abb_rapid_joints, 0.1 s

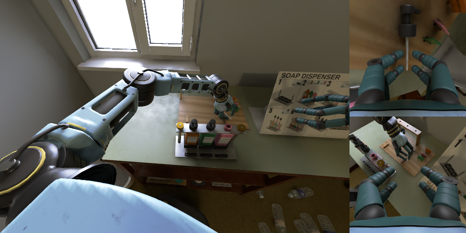R joints 76 68 -61 95 -61 69 -132, 541 -231 249, 30 70 -64, 91 -41 -2, 50, tips 19 -33 131, 19 33 131, -19 33 131, -19 -33 131. L joints 88 11 -104 60 -78 48 6, 621 -34 52, 26 -42 -87, 70 -54 46, 15, tips 18 16 131, 19 -15 130, -19 -16 131, -19 16 131. Torso joints 598. Base. Camera 123 32 534, 57 28 -77, 44 -90 0
T_ROB_R: MoveAbsJ [75.8,68.4,-60.8,95.2,-60.8,68.5,-132.4], vmax, fine, tool0;
T_ROB_R: g_MoveTo 50.4;
T_ROB_R: Set_thumb [18.5,-33.4,131.1];
T_ROB_R: Set_index [18.6,33.2,131.0];
T_ROB_R: Set_middle [-18.6,33.2,131.0];
T_ROB_R: Set_ring [-18.6,-32.8,130.7];
T_ROB_L: MoveAbsJ [88.3,11.2,-103.8,60.2,-77.9,48.0,5.6], vmax, fine, tool0;
T_ROB_L: g_MoveTo 15.4;
T_ROB_L: Set_thumb [18.3,16.2,130.7];
T_ROB_L: Set_index [18.6,-15.5,130.3];
T_ROB_L: Set_middle [-18.6,-15.6,130.5];
T_ROB_L: Set_ring [-18.6,16.4,130.5];
Set_torso [598.4];
Set_base [0.0,0.0,0.0];

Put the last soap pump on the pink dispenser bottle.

T_ROB_R: g_MoveTo 50.8;
T_ROB_R: Set_thumb [18.6,-33.0,130.5];
T_ROB_R: Set_index [18.6,33.7,130.6];
T_ROB_R: Set_middle [-18.6,33.3,130.9];
T_ROB_R: Set_ring [-18.6,-32.9,130.7];
T_ROB_L: MoveAbsJ [87.0,9.9,-103.9,58.0,-78.1,47.2,4.8], vmax, fine, tool0;
T_ROB_L: g_MoveTo 17.8;
T_ROB_L: Set_thumb [18.3,16.8,131.1];
T_ROB_L: Set_index [18.6,-16.9,130.9];
T_ROB_L: Set_middle [-18.6,-16.6,131.2];
T_ROB_L: Set_ring [-18.6,17.9,131.7];
